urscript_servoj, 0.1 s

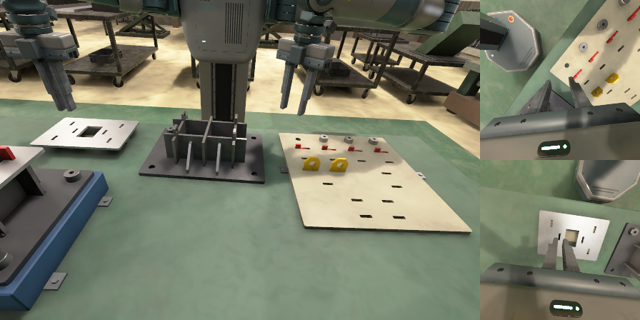R joints 105 67 -104 118 -85 87 -129, 508 -380 92, 0 0 -100, 1 100 0, 13. L joints 93 50 -86 129 95 -93 38, 468 218 103, 0 -1 -100, 67 74 0, 45. Torso joints 637. Camera 1072 51 358, -80 4 -60, 1 100 6
servoj([1.8335, 1.1613, -1.8159, 2.0586, -1.4810, 1.5135, -2.2515]) # right
rq_move(230) # right
servoj([1.6229, 0.8666, -1.5092, 2.2551, 1.6563, -1.6193, 0.6610]) # left
rq_move(164) # left
set_torso([0.637])

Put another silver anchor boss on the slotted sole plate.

servoj([1.8335, 1.1603, -1.8161, 2.0580, -1.4812, 1.5142, -2.2512]) # right
servoj([1.5899, 1.0513, -1.5302, 2.2531, 1.6054, -1.6062, 0.4369]) # left
